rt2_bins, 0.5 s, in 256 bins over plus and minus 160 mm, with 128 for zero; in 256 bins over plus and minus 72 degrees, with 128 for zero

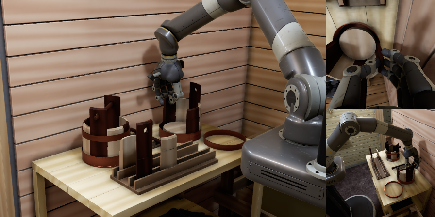R 730 -213 130, 15 -23 -96, 98 -12 18, 2, tips 0 -10 173, 30 10 176, 0 15 178, -30 10 176. Base. Camera -373 1008 630, 65 -69 -31, -73 -69 2

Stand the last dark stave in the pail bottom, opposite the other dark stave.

0 128 128 122 128 128 127 255 128 128 128 128 128 128 128 128 128 128 128 128 128 128 128
